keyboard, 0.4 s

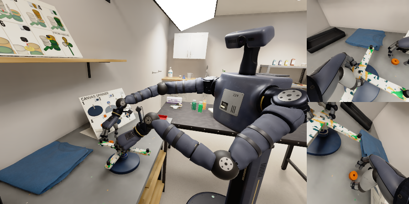R -250 469 789, 0 100 0, -61 0 -79, 49, tips 15 15 125, 23 79 126, 6 79 125, -10 40 66, -22 39 59. L -139 420 618, -21 88 42, 88 -2 48, 23, tips 15 -20 124, 15 -71 125, 6 -45 62, -10 -42 56, -22 -41 51. Camera 512, 1 28 96, 100 -2 0

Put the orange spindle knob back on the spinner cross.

R> a2 f23 x26 thumb 0 14 0 index 0 -13 0 middle 0 -11 0 L> f17 x15
